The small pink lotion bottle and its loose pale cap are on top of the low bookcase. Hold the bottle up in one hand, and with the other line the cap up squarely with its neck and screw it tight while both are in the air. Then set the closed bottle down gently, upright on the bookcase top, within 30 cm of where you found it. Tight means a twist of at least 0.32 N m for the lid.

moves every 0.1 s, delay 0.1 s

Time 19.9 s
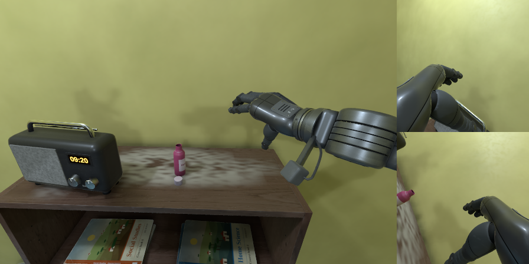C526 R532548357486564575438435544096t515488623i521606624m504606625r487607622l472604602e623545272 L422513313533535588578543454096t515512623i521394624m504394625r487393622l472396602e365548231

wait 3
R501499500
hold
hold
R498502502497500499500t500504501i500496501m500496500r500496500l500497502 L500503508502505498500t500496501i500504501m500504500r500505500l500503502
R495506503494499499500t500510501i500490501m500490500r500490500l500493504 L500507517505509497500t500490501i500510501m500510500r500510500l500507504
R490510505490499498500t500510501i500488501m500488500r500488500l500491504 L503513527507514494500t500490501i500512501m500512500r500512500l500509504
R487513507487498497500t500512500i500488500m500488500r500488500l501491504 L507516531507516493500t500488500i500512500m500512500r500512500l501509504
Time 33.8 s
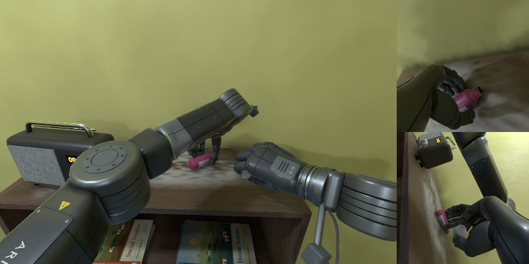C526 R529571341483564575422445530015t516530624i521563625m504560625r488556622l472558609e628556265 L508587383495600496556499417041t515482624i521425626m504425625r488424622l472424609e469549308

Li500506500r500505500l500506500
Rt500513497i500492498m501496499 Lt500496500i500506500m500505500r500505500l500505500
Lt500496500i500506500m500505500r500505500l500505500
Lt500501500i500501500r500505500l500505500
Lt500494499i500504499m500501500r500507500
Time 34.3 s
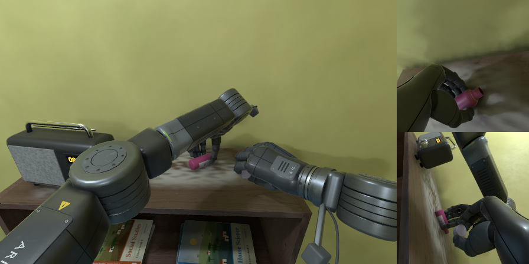C526 R529571341483564575422445530016t516531624i521563625m504561625r488556622l472558609e628556265 L508587383495600496556499417030t515478624i521433626m504432625r488432622l472432609e469549308

Lt501480495i500511497m500503499r500505500
Lt503467489i499517494m500506497r500504499
Lt503464487i499519494m500508497r500506498
Li499521493m500509497l500501500
Lr501506498l500502500
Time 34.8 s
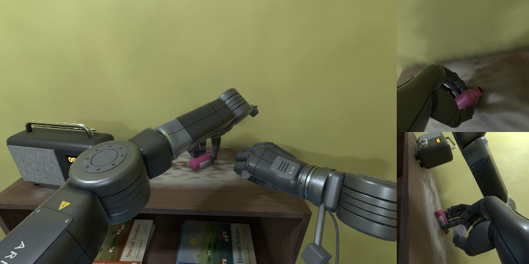C526 R529571341483564575422445529016t516531624i522563626m505561626r488556622l472558609e628556265 L508587383495600496556499417027t516476624i520434626m504434625r487435622l472436609e469549308

Li500522492
Lt501466487
hold
hold
hold
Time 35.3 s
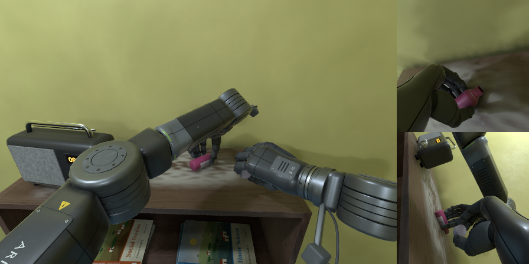C526 R529571341483564575422445530016t516531624i522563626m505561626r488556622l472558609e628556265 L508587383495600496556499417027t517476624i522434626m504434625r488436622l472438609e469549308

L498499499
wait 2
R499496499 L498492498501501499500
R499492499 L498485497502501498500
R499489499499499499500 L498481497504502494500
R498488499498498498500 L497484496507504490500
R498486500496496497500 L496486495509506486500e450496509
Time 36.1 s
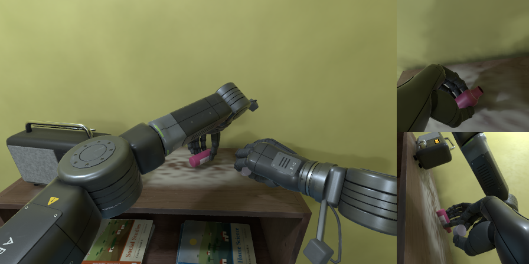C526 R529568341483565574422445529016t516531624i522563626m505561626r488556622l472558609e627555265 L508582383499600499555500416027t517476624i522434626m504434625r488436622l472438609e465547309

R498483500495495496500 L496486494511507484500t500465487m501508497
R498480500494494495500 L496485493512507483500
R499478501493494494500 L497485492512508482500
R499477502493493493500 L498485491512508482500
R497478502492493493500 L498486491512508483500
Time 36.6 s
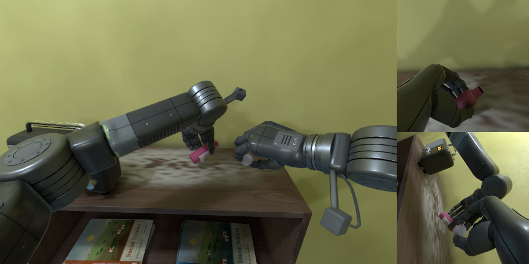C526 R529561341482573566415454527016t516531624i522563626m505561626r488556622l472558609e626544264 L508576381526595516545503411027t516476624i522434626m504434625r488436622l472438609e442548312

R495479503492493494500 L497487491512508483500
R494479504492493494500 L497488490512508483500
R493480506493493494500 L497489489512508482500
R491481507493492494500e483488517 L498489489512507482500e467518492
R490483508493493494500 L498491488511507482500
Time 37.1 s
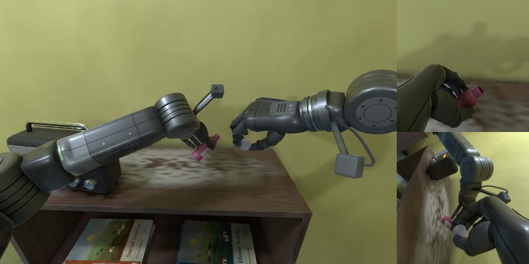C526 R528552343483582555408466522016t516531624i522563626m505561626r488556622l472558609e621535268 L509570377554580528535509407027t516476624i522434626m505434625r488436622l472438609e423555310

R489484510493493494500 L499491488511508483500
R488487511492493494500 L499493487512508483500
R487489513492493494500 L500493487512508483500
R486491514493493493500 L500494486512508483500
R486494515493493493500 L500494486512508482500
